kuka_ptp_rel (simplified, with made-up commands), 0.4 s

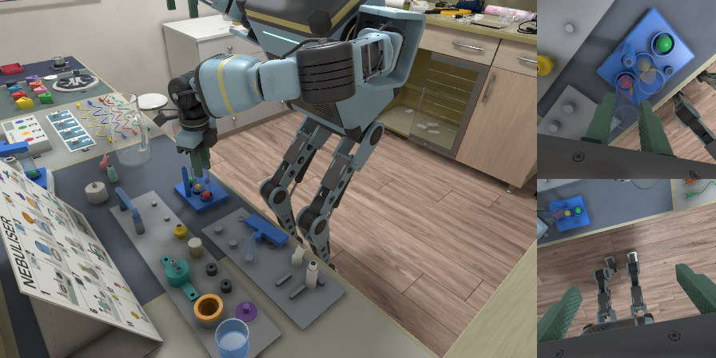R joints 150 33 -77 103 -56 111 -100, 396 -136 434, 0 0 -100, 0 -100 0, 110. L joints 128 23 -109 96 97 -75 10, 511 95 112, -1 2 -100, -86 -50 0, 27. Torso joints 373. Base. Camera 835 755 613, -51 -62 -60, -78 63 0

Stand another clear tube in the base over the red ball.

L: PTP_REL {A1 -1.62, A2 -0.22, A3 -0.54, A4 -0.50, A5 -1.46, A6 1.07, A7 0.08}
L: GRIP(24.6)
